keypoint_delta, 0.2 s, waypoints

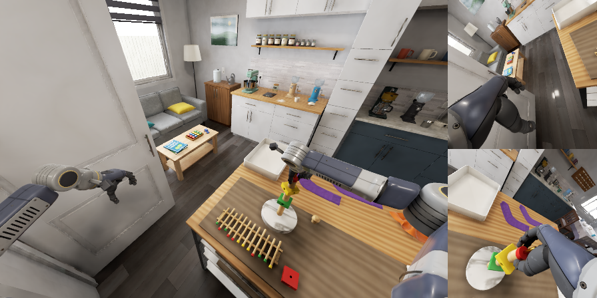R 313 512 448, 0 100 0, 81 0 59, 26, tips 15 25 125, 25 66 125, 6 66 125, -10 43 56, -22 41 51. L -399 500 375, -3 100 2, -20 1 -98, 74, tips 15 -2 124, 24 -91 125, 7 -91 126, -10 -40 66, -21 -39 60. Base. Head 0 37. Camera 1712, 0 61 79, 100 0 0

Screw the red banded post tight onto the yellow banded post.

R501501500510498480486500517t499497500i500505500m500504500r500500500l501499501 L500500500502500504500500495t500500500i500500500m500500500r500500500l500500500 B500500500
